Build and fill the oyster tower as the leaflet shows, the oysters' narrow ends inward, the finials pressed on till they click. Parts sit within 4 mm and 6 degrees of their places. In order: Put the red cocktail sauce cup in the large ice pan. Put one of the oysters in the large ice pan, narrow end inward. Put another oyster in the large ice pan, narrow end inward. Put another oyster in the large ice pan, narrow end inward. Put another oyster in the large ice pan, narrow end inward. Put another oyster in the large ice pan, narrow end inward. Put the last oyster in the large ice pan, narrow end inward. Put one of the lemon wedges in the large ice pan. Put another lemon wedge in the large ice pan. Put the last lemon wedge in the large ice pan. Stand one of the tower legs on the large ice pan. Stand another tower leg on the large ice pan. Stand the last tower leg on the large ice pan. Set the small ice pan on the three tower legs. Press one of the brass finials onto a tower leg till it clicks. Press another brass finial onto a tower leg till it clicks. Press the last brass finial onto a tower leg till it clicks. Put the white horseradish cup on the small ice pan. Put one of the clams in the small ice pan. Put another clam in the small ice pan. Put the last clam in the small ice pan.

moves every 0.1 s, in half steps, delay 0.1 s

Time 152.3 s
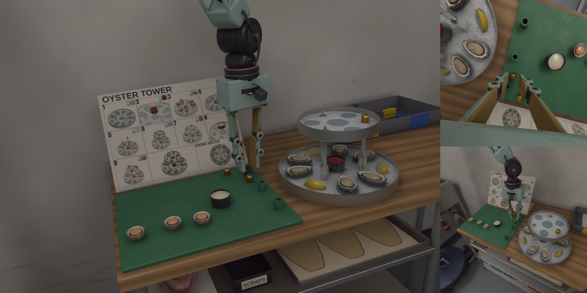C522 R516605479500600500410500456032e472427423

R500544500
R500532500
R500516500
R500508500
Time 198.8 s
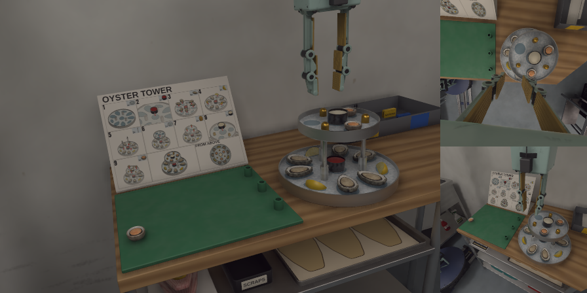C522 R561546458502600501597498524052e482406392

R372510462
R374520462
R374528462
R374534462
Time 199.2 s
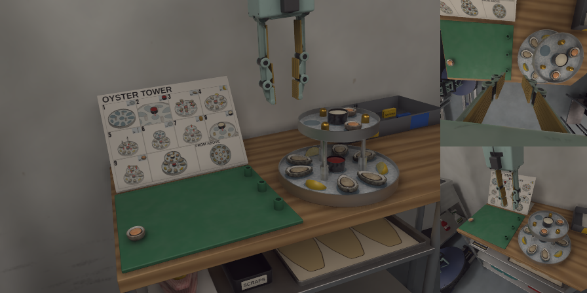C522 R535548450502600501597498523052e467391386

R377540463
R379544464
R381548463
R381552463
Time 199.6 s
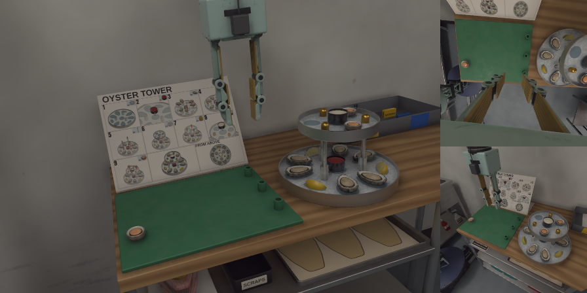C522 R510556442502600501597498523052e456384384

R384556465
R384558466
R386562466
R388564465
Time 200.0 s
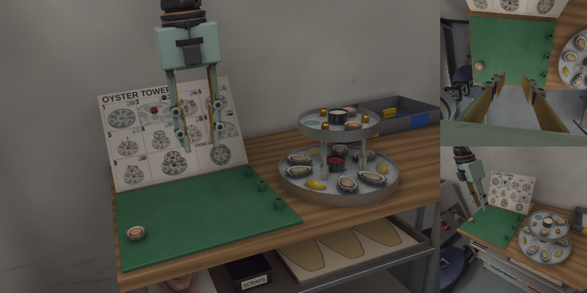C522 R486568434502600501597498524052e448381387

R390568464
R391570466
R396574469
R403576471
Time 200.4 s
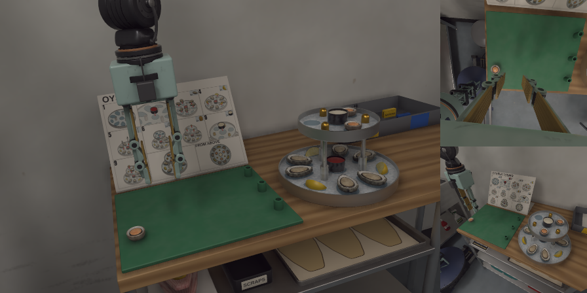C522 R461583426502600500597498523052e442386398

R419574475
R438568479
R464556487
R483542493
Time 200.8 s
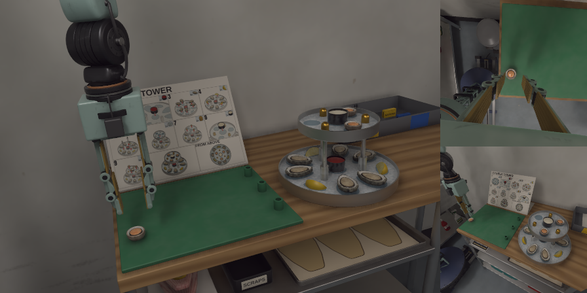C522 R448596422500600500597500524052e441393409

R495526498
R498514501
hold
hold
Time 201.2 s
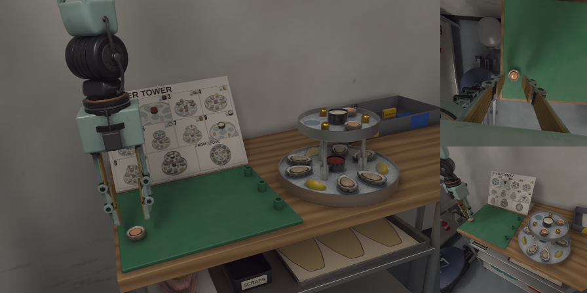C522 R447601422500600500597500524052e443398415

hold
R502510499
R502524499
R500540500
